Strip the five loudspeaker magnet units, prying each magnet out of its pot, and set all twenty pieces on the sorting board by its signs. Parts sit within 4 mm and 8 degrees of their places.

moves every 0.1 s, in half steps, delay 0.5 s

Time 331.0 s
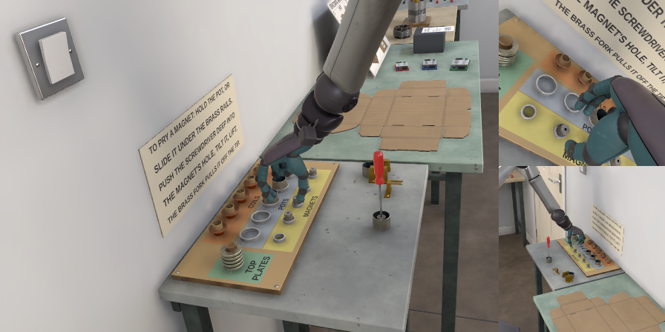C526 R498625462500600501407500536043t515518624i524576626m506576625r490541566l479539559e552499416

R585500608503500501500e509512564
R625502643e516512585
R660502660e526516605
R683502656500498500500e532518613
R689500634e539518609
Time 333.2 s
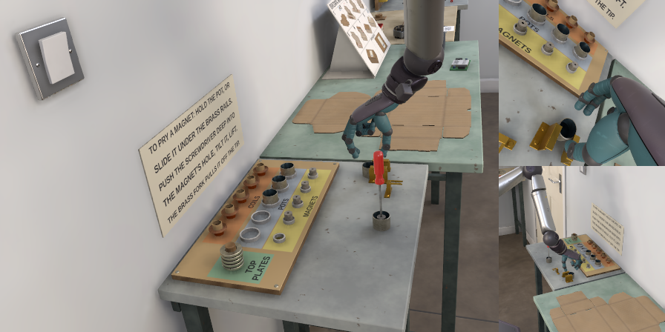C526 R548630503500600500407500536044t515517624i524576626m506576625r490541566l478539560e560508449

R502500499t500505500i500494500m500495500
hold
Rt500505500i500493500m500495500
Rt500504500i500493500m500495500
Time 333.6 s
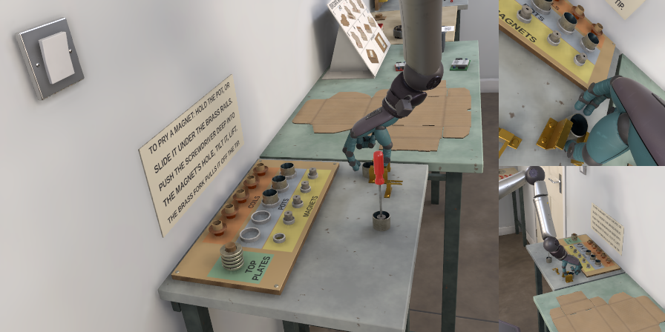C526 R548637503500600500407500536044t515517624i524576626m506576625r490541566l478539560e559512451

Rt500504500i500493500m500495500
Rt500504500i500493499m500495500
Rt500499500i500498499m500495500
Rt500502499i499497499m500499499
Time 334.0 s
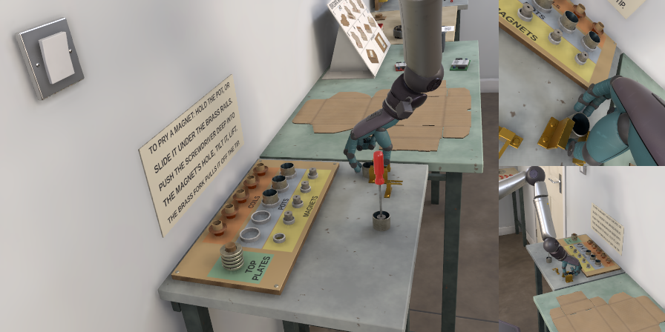C526 R548637503500600500407500536036t515521624i524572626m506573625r490541566l478539560e559512451

Rt501507498i499496499m500499499r500500499l501501499
Rt501513498i499494499m500498499r500500497l501500497
R500498500t501512498m500496499l501501497
R491498505i499493498r500500497
